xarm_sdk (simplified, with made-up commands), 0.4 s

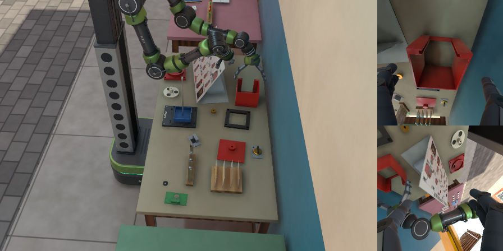R 483 -129 361, -21 65 -73, -92 13 37, 112, tips 0 -65 145, 12 64 146, -12 64 146. L 673 -19 143, -1 -29 -96, 100 -6 1, 126, tips 0 87 138, 12 -86 140, -12 -86 140. Base. Camera 445 -1692 1538, -5 67 -74, 100 8 0
right.set_servo_cartesian([483.2, -128.7, 360.9, 153.2, 34.6, -113.8])
right.set_gripper_position(753)
right.move_thumb(0.0, -64.7, 145.0)
right.move_index(11.5, 64.1, 146.1)
right.move_middle(-11.5, 64.1, 146.5)
left.set_servo_cartesian([672.6, -18.5, 142.7, 179.7, 17.0, 86.6])
left.set_gripper_position(850)
left.move_thumb(0.0, 87.1, 138.3)
left.move_index(11.5, -85.6, 139.6)
left.move_middle(-11.5, -85.5, 139.6)
base.move(0.0, 0.0, 0.0)

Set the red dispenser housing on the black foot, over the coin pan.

right.set_servo_cartesian([483.3, -128.7, 360.9, 153.2, 34.6, -113.8])
right.set_gripper_position(756)
right.move_index(11.5, 64.5, 146.2)
right.move_middle(-11.5, 64.5, 146.4)
left.set_servo_cartesian([671.8, -18.9, 137.8, 179.7, 17.0, 86.6])
left.move_thumb(0.0, 86.7, 138.2)
left.move_index(11.5, -85.8, 139.5)
left.move_middle(-11.5, -85.8, 139.5)
